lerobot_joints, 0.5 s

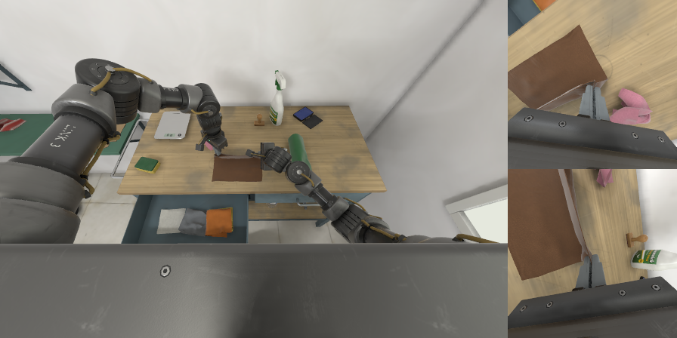R joints 23 10 -44 96 -10 -65 -37, 582 -32 938, 65 25 -72, 74 1 67, 2. L joints 88 11 -123 71 -59 5 -68, 591 167 941, 3 3 -100, 66 75 5, 2. Torso joints 892. Base. Head 0 59. Camera 118 0 1572, 52 0 -86, 0 -100 0
{"right_j1.pos": 22.8, "right_j2.pos": 10.2, "right_j3.pos": -44.2, "right_j4.pos": 96.5, "right_j5.pos": -9.6, "right_j6.pos": -65.3, "right_j7.pos": -37.2, "right_grip.pos": 2, "left_j1.pos": 87.6, "left_j2.pos": 11.0, "left_j3.pos": -122.7, "left_j4.pos": 71.4, "left_j5.pos": -58.5, "left_j6.pos": 5.4, "left_j7.pos": -68.3, "left_grip.pos": 2, "t1.pos": 891.8, "forward.pos": 0.0, "left.pos": 0.0, "turn_left.pos": 0.0, "pan.pos": -0.1, "tilt.pos": 58.9}

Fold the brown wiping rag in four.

{"right_j1.pos": 20.2, "right_j2.pos": 13.6, "right_j3.pos": -51.4, "right_j4.pos": 99.6, "right_j5.pos": -1.9, "right_j6.pos": -64.7, "right_j7.pos": -37.4, "right_grip.pos": 0, "left_j1.pos": 84.9, "left_j2.pos": 12.9, "left_j3.pos": -122.5, "left_j4.pos": 76.9, "left_j5.pos": -57.9, "left_j6.pos": 1.7, "left_j7.pos": -65.4, "left_grip.pos": 0, "t1.pos": 891.8, "forward.pos": 0.0, "left.pos": 0.0, "turn_left.pos": 0.0, "pan.pos": -0.1, "tilt.pos": 58.9}
